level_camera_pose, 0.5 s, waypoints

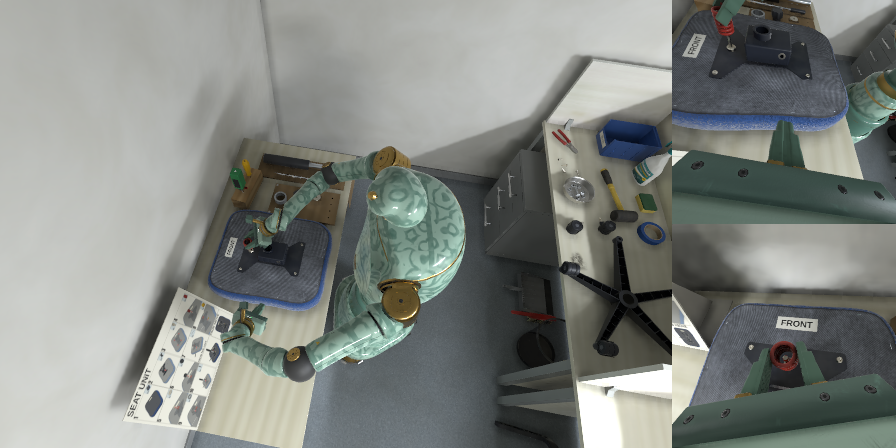R -298 1365 631, -67 73 -12, -17 0 99, 34. L -222 1366 368, 26 67 70, 94 0 -35, 0. Base. Camera 1517, 4 88 47, 100 -4 0
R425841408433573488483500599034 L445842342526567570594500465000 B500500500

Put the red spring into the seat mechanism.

R425848408432573488483500599024
